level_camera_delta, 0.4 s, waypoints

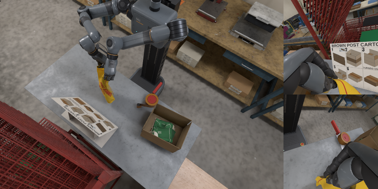R -226 1011 691, -25 97 -3, 96 25 -15, 0, tips 12 40 124, 23 45 123, 6 53 126, -13 47 121. L -163 914 531, -25 96 -8, -8 6 99, 0, tips 16 -40 124, 24 -50 125, 6 -48 125, -13 -48 121. Base. Camera 1299, 6 91 42, 100 -7 0

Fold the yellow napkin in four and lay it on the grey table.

R489490507502477498500t509527488i500490495m500488494r500500500 L515509503495524493500t505472487i499517493m500508496r500500500 B500500500
